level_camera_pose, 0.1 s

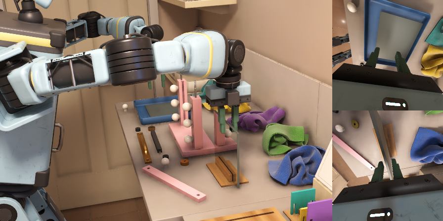R 143 431 1045, 0 100 -1, 98 0 20, 23. L -69 463 1625, 1 100 0, 98 -1 20, 45. Base. Camera 586, -2 33 94, 100 6 0
R536608511500600499598500520023 L483616656501600500598499520045 B500500500

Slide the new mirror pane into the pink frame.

R536608511500600499598500520000
